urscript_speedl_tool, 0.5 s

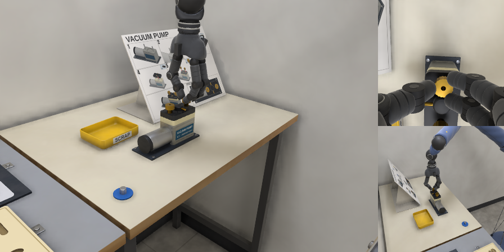R 6 313 893, 0 100 1, 76 0 -65, 12, tips 0 -18 176, 15 17 178, -15 16 177. Base. Camera 444, 2 42 91, 100 -5 0

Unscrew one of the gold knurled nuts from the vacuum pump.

speedl(in_tool([-0.006, 0.003, -0.001, -0.01, -0.01, -1.93]), a=5)
rq_move(255)
set_thumb([0.000, 0.000, 0.000])
set_index([0.000, 0.000, 0.000])
set_middle([0.000, 0.000, 0.000])
set_base([0.000, 0.000, 0.000])
